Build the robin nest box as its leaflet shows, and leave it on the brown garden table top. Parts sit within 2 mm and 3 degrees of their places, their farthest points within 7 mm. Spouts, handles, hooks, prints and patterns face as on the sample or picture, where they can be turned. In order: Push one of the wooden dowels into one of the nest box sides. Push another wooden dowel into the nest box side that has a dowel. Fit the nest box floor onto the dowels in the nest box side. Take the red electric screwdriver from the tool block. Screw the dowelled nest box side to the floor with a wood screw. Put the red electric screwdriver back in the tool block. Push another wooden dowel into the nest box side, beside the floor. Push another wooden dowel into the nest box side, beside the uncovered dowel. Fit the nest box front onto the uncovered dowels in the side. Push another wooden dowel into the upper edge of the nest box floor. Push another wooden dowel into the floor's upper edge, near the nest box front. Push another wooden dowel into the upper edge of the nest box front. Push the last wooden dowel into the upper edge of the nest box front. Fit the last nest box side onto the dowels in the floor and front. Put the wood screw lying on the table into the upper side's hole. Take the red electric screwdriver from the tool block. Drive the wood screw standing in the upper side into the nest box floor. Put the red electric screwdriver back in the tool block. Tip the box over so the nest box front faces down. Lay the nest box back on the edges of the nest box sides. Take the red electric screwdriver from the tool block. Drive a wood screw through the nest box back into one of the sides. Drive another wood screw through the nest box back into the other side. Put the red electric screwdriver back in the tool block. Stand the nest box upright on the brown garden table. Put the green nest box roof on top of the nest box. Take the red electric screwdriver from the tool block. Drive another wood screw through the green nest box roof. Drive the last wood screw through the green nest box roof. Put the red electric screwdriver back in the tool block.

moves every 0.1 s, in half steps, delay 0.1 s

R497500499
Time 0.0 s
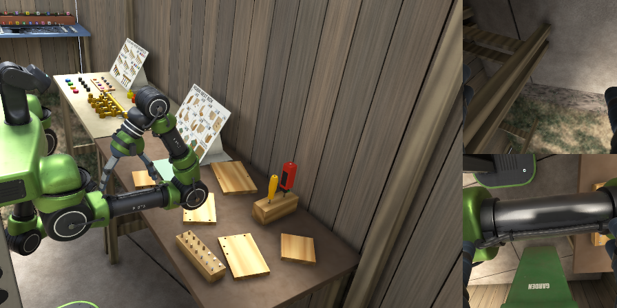C528 R440649475500600500582500557126t500425646i512574647m488574647e481673503 L354798613508588547419533452126t500575645i512426647m488426647e330752516

R500494500499500503500 L491510506496498500500
R505484502495500509500 L477528513492496501500
R511470506491500514500 L459552527483494500500
R517458511487500520500 L441578540475490501500
R520452513485500523500 L434588545470488501500
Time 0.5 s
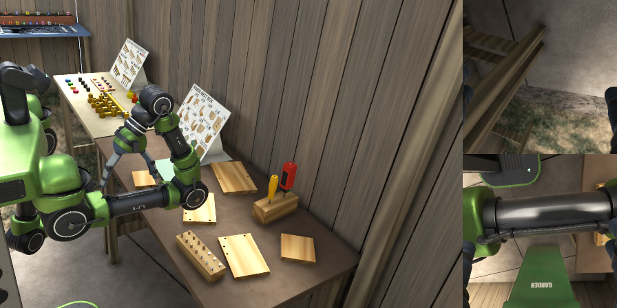C528 R441647476496600497582505557126t500425646i512574647m488574647e481673503 L350803615507590543420531449126t500575645i512426647m488426647e333753518

R518454512485500523500 L436586545471488503500
R514464509489500517500 L450564532479492502500
L469538519487494501500
hold
R499496498498500501500
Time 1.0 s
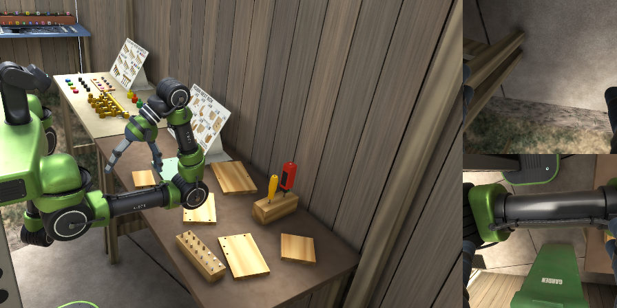C528 R444640478484598489581519556126t500425646i512574647m488574647e481672503 L340816622505596529423522440126t500575645i512426647m488426647e340756530

hold
hold
hold
R499498498 L500496500
R499490496e501492497 L500488500e501490502
R499478496e501480497 L500478500e501478502
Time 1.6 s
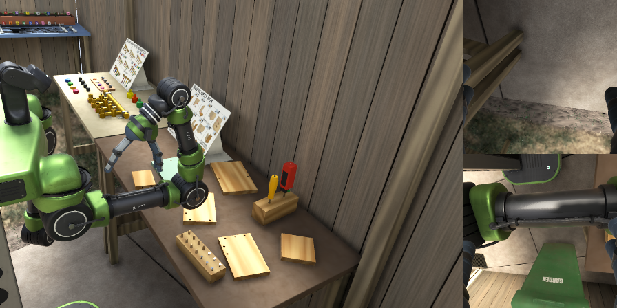C528 R444639478484598488581520555126t500425646i512574647m488574647e481672503 L340817622505596528423522439126t500575645i512426647m488426647e340756531

R497464497e500466500 L499464498e501464502
R497452499e500454500 L497452499e500454500
R497440499e500442500 L497440499e500448500
R497432499e502434499 L497432499e501444502
R499434498e502436499 L499434498e501442502
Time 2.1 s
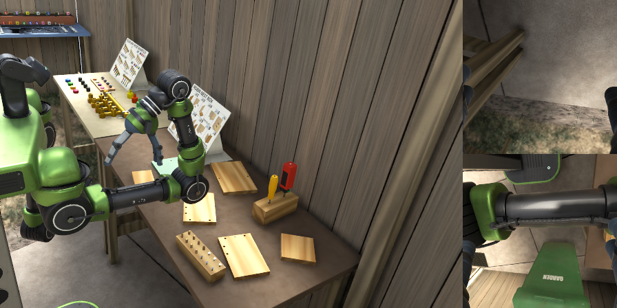C528 R444633478484598488581520555126t500425646i512574647m488574647e481666503 L340810622505596528423522440126t500575645i512426647m488426647e340749531

R499436498e502438499 L499434498e501442502
R499442498e500444500 L500440500e501442502
R497442499e500444500 L500442500e501442502
R497440497e500442500 L500442500e501442502
R497442497e500444500 L499442498e501442502
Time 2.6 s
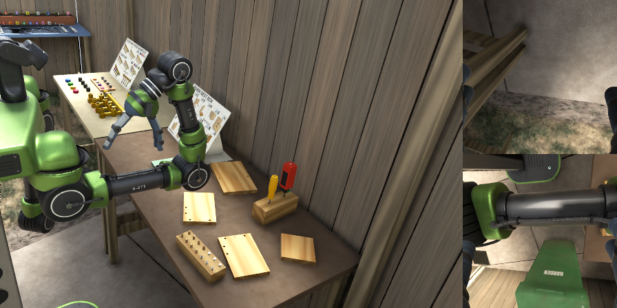C528 R444620478484598488581520555126t500425646i512574647m488574647e481653503 L340798622505596528423521439126t500575645i512426647m488426647e340738531

R499440496e502442499 L499440498e500442500
R499442498e499446498 L499442498e500442500
R499440498e500442500 L499440498e501442502
R497442499e500444500 L500442500e501442502
R497442499e500444500 L500440500e501442502
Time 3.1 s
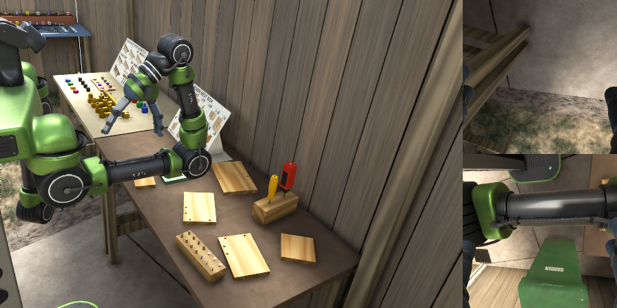C528 R444609478484598488581520555126t500425646i512574647m488574647e481642503 L340786622505596528423522440126t500575645i512426647m488426647e340727531

R497444499e500446500 L498444501e501442502
R499444498e500446500 L497442499e501442502
R499444496e499446498 L497444499e501442502
R499440496e501444497 L499440498e500442500
R497440497e500442500 L499440498e500442500
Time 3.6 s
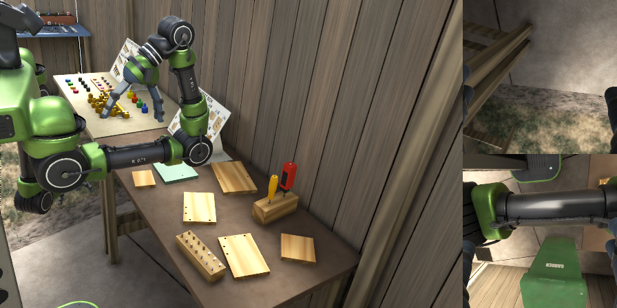C528 R444598478484598488581520555126t500425646i512574647m488574647e481631503 L340775622505596528423522440126t500575645i512426647m488426647e340716531

R497442499e500444500 L499442498e501442502
R497442499e500444500 L499442498e501442502
R497442499e500444500 L499442498e501442502
R499446498e499448498 L499446498e501442502
R499454496e499458498 L499454498e501442502
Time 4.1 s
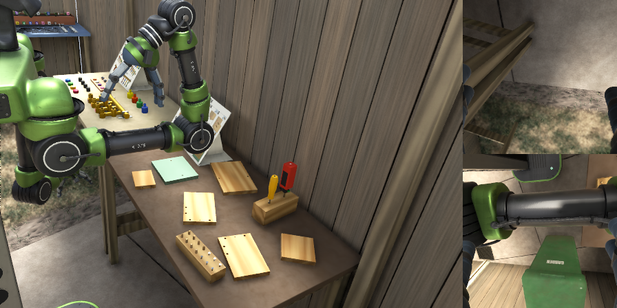C528 R444587478484598488581520555126t500425646i512574647m488574647e481620503 L340764622505596528423522439126t500575645i512426647m488426647e340705531

R499468496 L499466498e501456502
hold
hold
hold
R497496499
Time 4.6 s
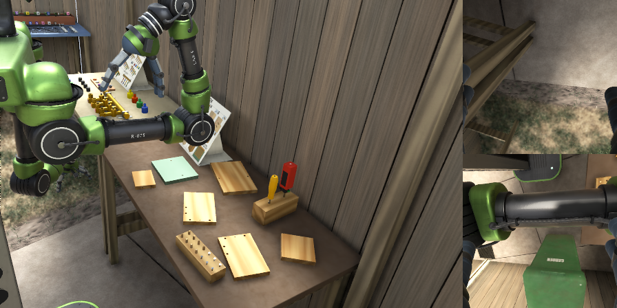C528 R444581478484598488581520555126t500425646i512574647m488574647e481614503 L340758622505596528423521439126t500575645i512426647m488426647e340697531

hold
hold
hold
R497500514504506509500t500504500i500496500m500496500
R497502536505512519500t500512500i500488500m500488500
R498504565509524535500
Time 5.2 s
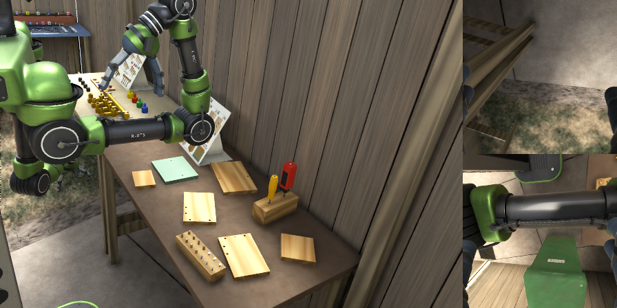C528 R444581479482598489581521555125t500428646i512571647m488571647e481614503 L340758622505596528423522440126t500575645i512426647m488426647e340697531

R501508590513532544500t500511499i500490499m500490499
R509514610516538552500t500511499i500489499m500489499
R516522623517542555500t500511500i500489500m500489500
R525532630516546556500t500512500i500488500m500488500
R533542633515548554500t500513500i500487500m500487500
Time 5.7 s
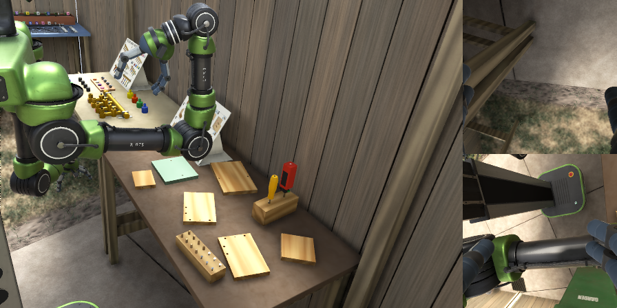C528 R444583498452588503581543540088t500447645i512552647m488552647e481626500 L340758622505596528423522440126t500575645i512426647m488426647e340697531

R539554631514548552500t500512500i500488500m500488500
R543566627513548551500t500512500i500488500m500488500
R544576622512546547500t500512500i500488500m500488500
R543586616509546546500t500512500i500488500m500488500
R539596611508544542500t500512500i500488500m500488500
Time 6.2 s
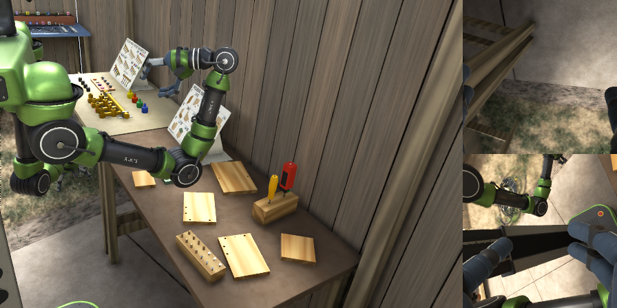C528 R450594524430566527571568520050t500466646i512534647m488534647e475646495 L340758622505596528423522440126t500575645i512426647m488426647e340697531

R535606605508544542500t500512500i500488500m500488500
R528614599507542540500t500512500i500488500m500488500
R521622593506542538500t500504499i500497499m500497499
R512626585506542538500t500518493i500486495m500486495
R504632580505544539500t500503500i500497500m500497500
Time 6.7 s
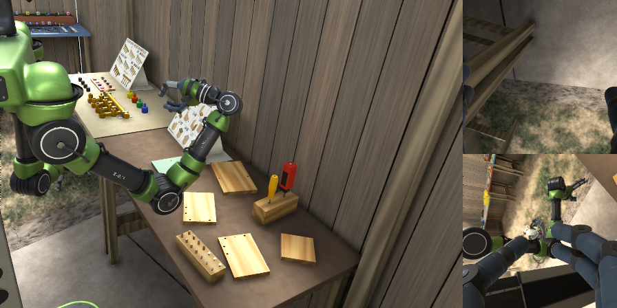C528 R456614544425544549553585506021t500481645i512519646m488519646e462668488 L340758622505596528423522440126t500575645i512426647m488426647e340697531

R496636572505546539500t500514494i500488496m500488496
R489638565505548539500t500495503i500502502m500502502
R481640555505552539500t500505498i500496499m500496499
R475640546503554542500t500515493i500488496m500488496
R473634534502558542500t500501500i500499500m500499500
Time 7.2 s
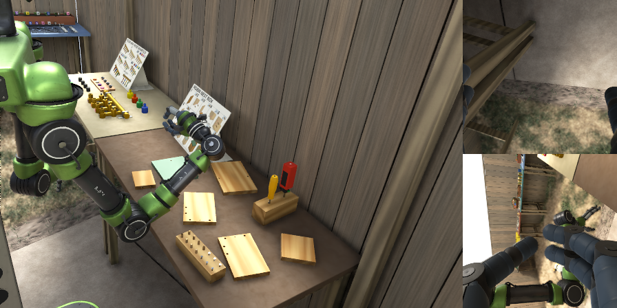C528 R455639559435523572528596496002t500491642i512510644m488510644e439687476 L340758622505596528423522440126t500575645i512426647m488426647e340697531

R475626523502560542500t500489505i500507503m500507503
R481612507499564541500
R490602495496564540500i500505502m500505502
R502590482493566537500
R511582472489564539500
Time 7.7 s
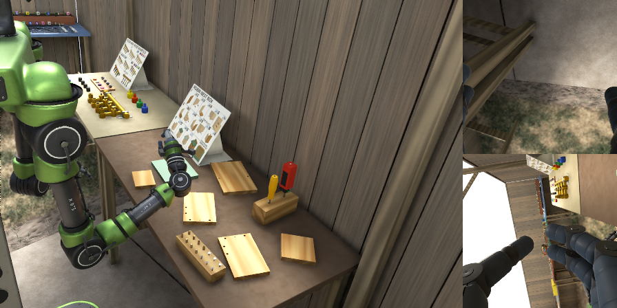C528 R452661563464508593497599490012t500485645i512514646m488514646e411698457 L340758622505596528423522440126t500575645i512426647m488426647e340697531

R524574463487566537500
R532570455484564536500
R542568447482564535500
R548568441479564534500
R554570434475562535500
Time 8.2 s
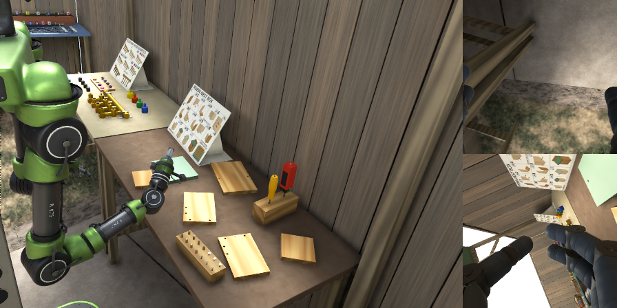C528 R459676556503514599468594488012t500484645i512514646m488514646e392697440 L340758622505596528423522440126t500575645i512426647m488426647e340697531

R556570429473562536500
R555568427471558535500
R551568428469554536500
R551568426468552534500
R549570423465552537500
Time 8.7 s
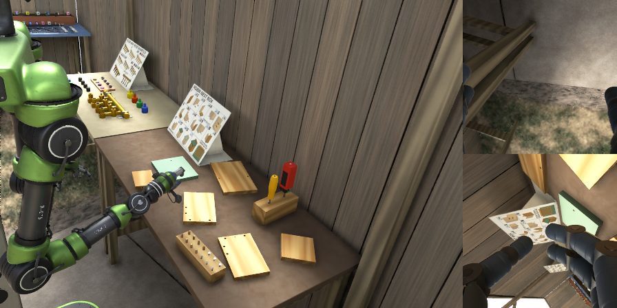C528 R470690543534536587443581488012t500484645i512514646m488514646e384693429 L340758622505596528423522440126t500575645i512426647m488426647e340697531

R548570419463552538500
R541570417460550541500
R534568418459548542500
R529566420456546545500
R524556424456542545500
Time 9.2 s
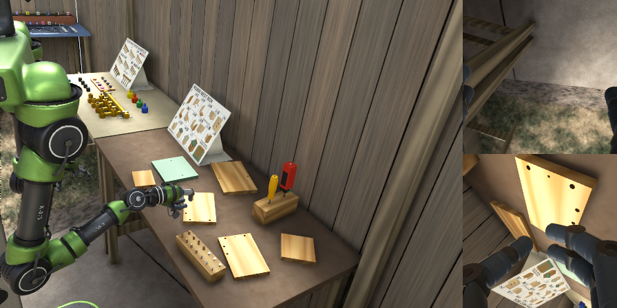C528 R479704528546565561422562493012t500484645i512514646m488514646e383693428 L340758622505596528423522440126t500575645i512426647m488426647e340697531

R518548431454540548500
R514536437455536550500
R509522441454534552500
R509500447455532556500
R508478454456530558500
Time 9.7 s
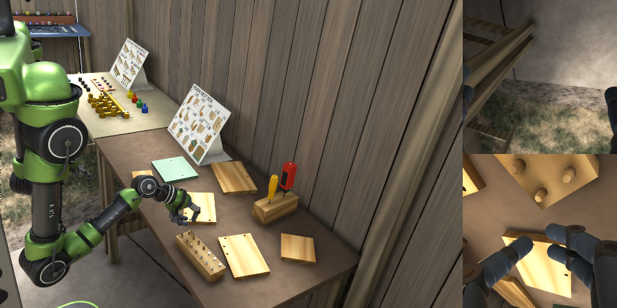C528 R483713514532591527406533500012t500484645i512514646m488514646e392696438 L340758622505596528423522440126t500575645i512426647m488426647e340697531

R508462465462526556500
R509452473468520549500
R505466481478514537500
R504494488488508524500
R499512492
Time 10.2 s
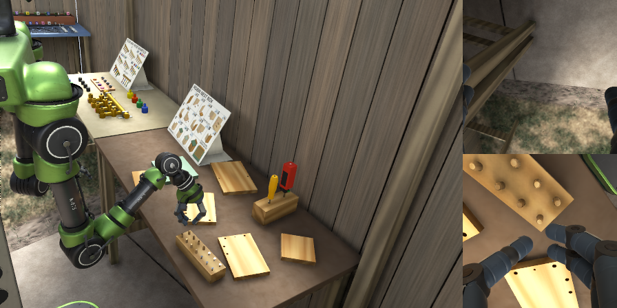C528 R484707508503600502401503510012t500484645i512514646m488514646e410698457 L340758622504596528423521440126t500575645i512426647m488426647e340697531

R499514496498502505500 L497498499
hold
hold
hold
hold
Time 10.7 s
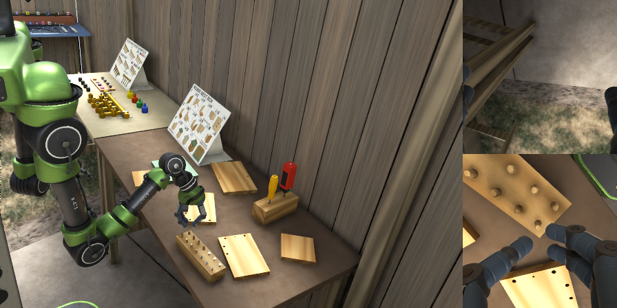C528 R484709507500600500401500511012t500484645i512514646m488514646e412697459 L340758622505596528423522440126t500575645i512426647m488426647e340697531

R499500498
hold
hold
R499500496
hold
R499498496
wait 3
R500514500
R503528501
R501538502
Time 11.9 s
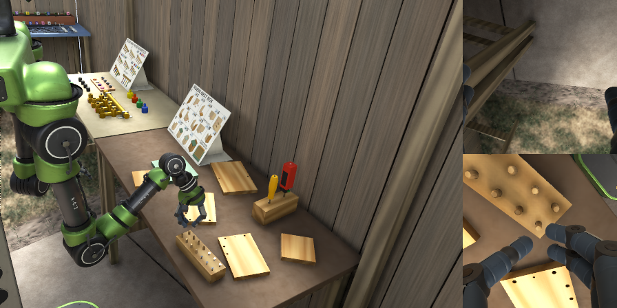C528 R484709507500600501401500511012t500484645i512514646m488514646e412697459 L340758622505596528423522440126t500575645i512426647m488426647e340697531

R500536500
R499528498499500498500
R499522498
hold
hold
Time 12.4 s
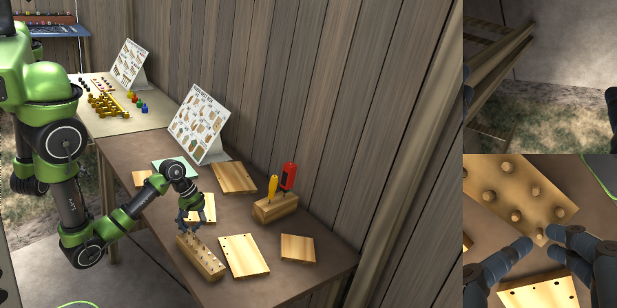C528 R485716508500600500401500511012t500484645i512514646m488514646e410698457 L340758622505596528423522440126t500575645i512426647m488426647e340697531

hold
hold
Rt500504500i500496500m500496500
Rt500505500
Rt500505500i500495500m500495500
Rt500505500i500495500m500495500
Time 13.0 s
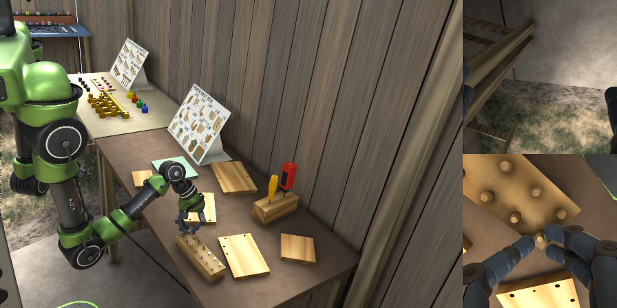C528 R485717508500600500401500511007t500487645i512512646m488512646e409698457 L340758622505596528423522440126t500575645i512426647m488426647e340697531

Rt500505500i500495500m500495500
Rt500499500i500501500m500495500
Rt500501499i500499499m500501500
Rm500502500
Rt500503500i500497500m500501500
